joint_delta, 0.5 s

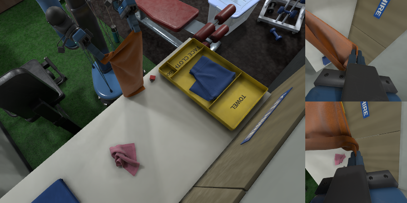R joints 13 27 131 20 -101 -89, 607 -259 559, 83 15 -53, 55 -8 83, 5. L joints -30 31 120 -9 -94 115, 607 -54 559, 80 -29 -53, 58 15 80, 7. Torso joints 842. Base. Camera 1137 -435 1206, -32 26 -91, 70 71 -4

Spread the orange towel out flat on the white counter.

R486512404479551478495 L528503413528573500501 B500500500
